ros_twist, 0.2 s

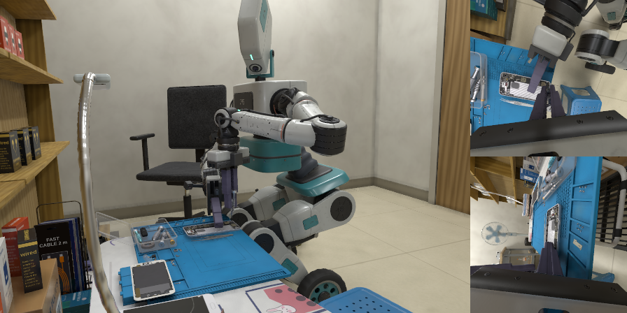R 356 325 18, 18 92 -35, -7 -34 -94, 0. L 310 304 67, 0 0 -100, -93 -38 0, 9. Camera 631 1286 373, -32 -93 -16, -94 33 -3

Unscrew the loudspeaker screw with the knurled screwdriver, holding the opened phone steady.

right_twist: {linear: {x: 0.000, y: 0.000, z: 0.000}, angular: {x: 0.00, y: 0.00, z: 0.00}}
right_gripper: {position: 0.000}
left_twist: {linear: {x: 0.003, y: 0.003, z: 0.008}, angular: {x: 0.00, y: 0.00, z: 0.00}}
left_gripper: {position: 0.000}
